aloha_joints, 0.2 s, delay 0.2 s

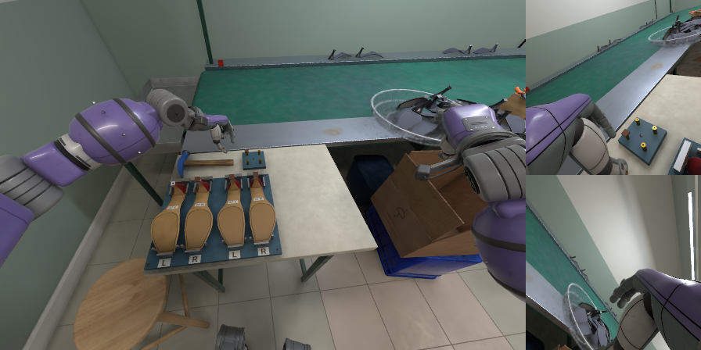R joints 50 43 -8 126 -1 -69 22, 586 -344 253, 55 -44 -71, 81 7 58, 68, tips 15 5 124, 23 88 125, 6 88 125, -10 41 66. L joints 88 52 -57 90 68 -51 23, 623 208 120, 0 -26 -97, -97 23 -6, 21, tips 15 -22 125, 15 -72 125, 6 -43 74, -10 -40 66. Torso joints 334. Base. Head 10 50. Camera 188 13 510, 63 11 -77, 17 -98 0
[1.529, 0.904, -0.994, 1.572, 1.193, -0.893, 0.401, 0.22, 0.015, -0.022, 0.125, 0.015, -0.072, 0.125, 0.006, -0.043, 0.074, -0.010, -0.040, 0.066, 0.866, 0.756, -0.136, 2.193, -0.010, -1.212, 0.378, 0.71, 0.015, 0.005, 0.124, 0.023, 0.088, 0.125, 0.006, 0.088, 0.125, -0.010, 0.041, 0.066, 0.334, 0.000, 0.000, 0.000, 0.173, 0.873]

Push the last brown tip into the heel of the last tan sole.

[1.553, 0.762, -0.991, 1.498, 0.920, -0.969, 0.812, 0.22, 0.015, -0.022, 0.125, 0.015, -0.072, 0.125, 0.006, -0.044, 0.074, -0.010, -0.040, 0.066, 0.866, 0.756, -0.136, 2.193, -0.010, -1.211, 0.378, 0.71, 0.015, 0.005, 0.124, 0.023, 0.088, 0.125, 0.006, 0.088, 0.125, -0.010, 0.041, 0.066, 0.334, 0.000, 0.000, 0.000, 0.172, 0.873]
